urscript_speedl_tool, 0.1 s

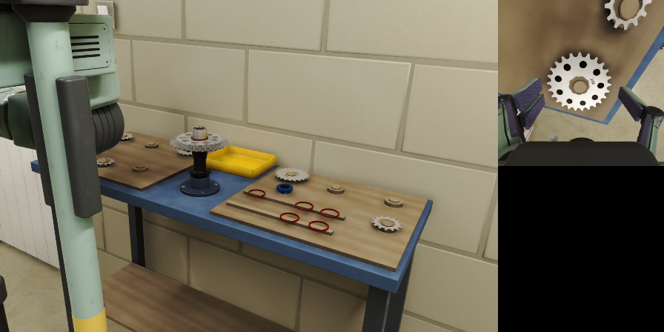R -483 381 1166, 0 100 0, -19 0 -98, 112. Base. Camera 424, 1 35 94, 100 -3 0

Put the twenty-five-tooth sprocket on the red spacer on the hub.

speedl(in_tool([0.006, -0.019, 0.032, 0.00, 0.00, 0.00]), a=5)
rq_move(18)
set_base([0.000, 0.000, 0.00])
